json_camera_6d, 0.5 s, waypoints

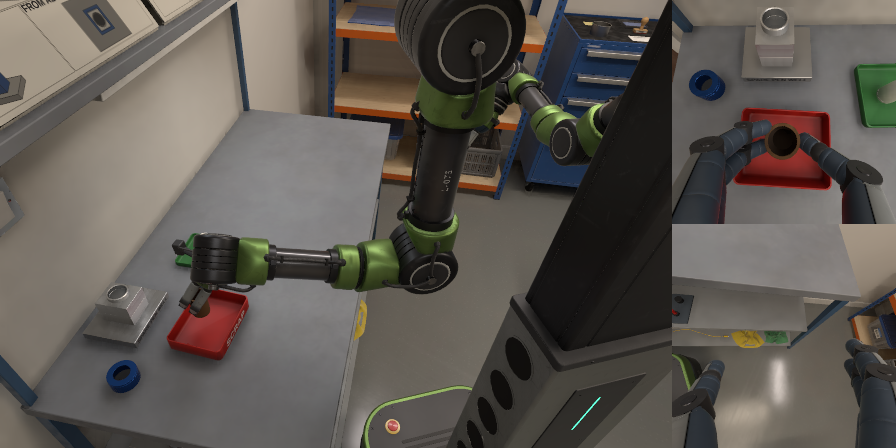R 362 -261 1324, -54 39 74, 16 -82 55, 126, tips 0 -75 146, 12 74 147, -12 74 147. L -280 145 876, -49 59 64, 27 -60 76, 27, tips 0 22 144, 12 -21 146, -12 -23 146. Base. Camera 796, 2 -75 -66
{"right": {"position": [0.362, -0.261, 1.324], "rotation": [-0.824, -0.414, -0.386, 0.158, -0.823, 0.545], "gripper": 0.126, "thumb": [0.000, -0.075, 0.146], "index": [0.012, 0.074, 0.147], "middle": [-0.012, 0.074, 0.147]}, "left": {"position": [-0.280, 0.145, 0.876], "rotation": [-0.827, -0.545, -0.135, 0.269, -0.597, 0.756], "gripper": 0.027, "thumb": [0.000, 0.022, 0.144], "index": [0.012, -0.021, 0.146], "middle": [-0.012, -0.023, 0.146]}, "base": [0.000, 0.000, 0.000]}

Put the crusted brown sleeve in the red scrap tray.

{"right": {"position": [0.362, -0.261, 1.324], "rotation": [-0.824, -0.414, -0.387, 0.158, -0.823, 0.545], "gripper": 0.126, "thumb": [0.000, -0.075, 0.146], "index": [0.012, 0.074, 0.147], "middle": [-0.012, 0.074, 0.147]}, "left": {"position": [-0.281, 0.169, 0.897], "rotation": [-0.824, -0.550, -0.138, 0.269, -0.594, 0.758], "gripper": 0.012, "thumb": [0.000, 0.005, 0.138], "index": [0.012, -0.007, 0.140], "middle": [-0.012, -0.008, 0.141]}, "base": [0.000, 0.000, 0.001]}
